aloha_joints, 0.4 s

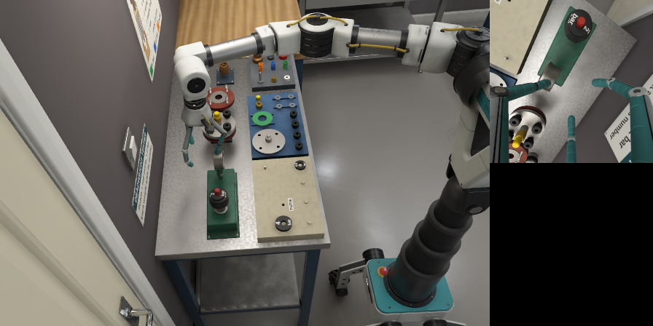R joints 90 24 -88 41 -93 86 -164, 743 -190 194, 9 1 -100, 100 2 9, 88, tips 0 -50 199, 44 25 200, -44 26 200. Torso joints 450. Base. Camera 565 634 1145, 3 -63 -78, -100 2 -6
[1.565, 0.415, -1.542, 0.720, -1.620, 1.495, -2.854, 0.51, 0.000, -0.050, 0.199, 0.044, 0.025, 0.200, -0.044, 0.026, 0.200, 0.450, 0.000, 0.000, 0.000]

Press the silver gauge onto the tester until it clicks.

[1.538, 0.404, -1.546, 0.697, -1.626, 1.464, -2.866, 0.52, 0.000, -0.052, 0.200, 0.044, 0.025, 0.200, -0.044, 0.025, 0.200, 0.449, 0.000, 0.000, 0.000]
